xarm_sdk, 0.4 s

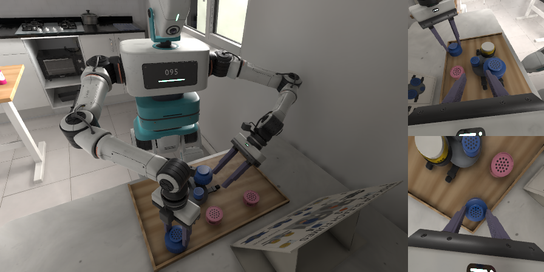R 572 -89 52, 0 0 -100, 81 59 0, 60. L 441 104 100, 10 -71 -70, -99 -14 0, 60. Base. Camera 898 -150 673, -74 29 -60, 33 94 5
right.set_servo_cartesian([572.0, -89.0, 52.4, -179.9, 0.1, 125.9])
right.set_gripper_position(398)
left.set_servo_cartesian([441.3, 104.3, 99.7, 179.8, -45.8, -82.0])
left.set_gripper_position(398)
base.move(0.0, 0.0, 0.0)

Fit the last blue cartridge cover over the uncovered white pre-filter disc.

right.set_servo_cartesian([572.3, -89.5, 52.1, -180.0, 0.1, 125.9])
right.set_gripper_position(132)
left.set_servo_cartesian([441.2, 104.3, 99.8, 179.8, -45.8, -82.1])
base.move(0.1, 0.1, 0.0)
